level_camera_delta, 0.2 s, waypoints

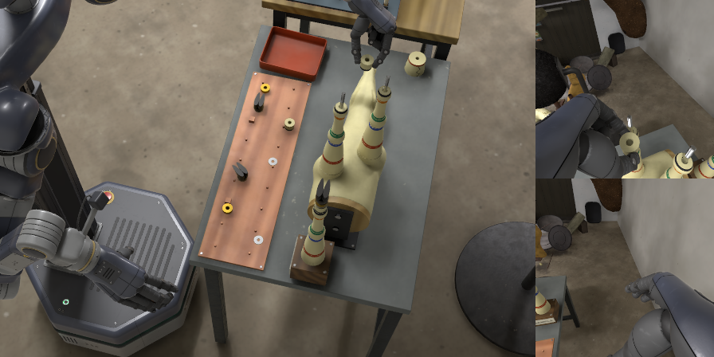R -204 1405 556, 35 87 36, 72 0 -70, 96, tips 15 -12 123, 21 106 124, 4 106 125, -13 107 122, -28 104 102. L 225 1347 1004, -14 87 -48, -96 -1 27, 11, tips 16 -28 124, 16 -62 126, 7 -45 62, -10 -43 56, -22 -42 51. Base. Camera 1847, 1 88 47, 100 -1 0

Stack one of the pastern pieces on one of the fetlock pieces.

R500500500499499500500 L529486485500491499489t501485496i502514496m500501501r500500500l500500500 B500500500
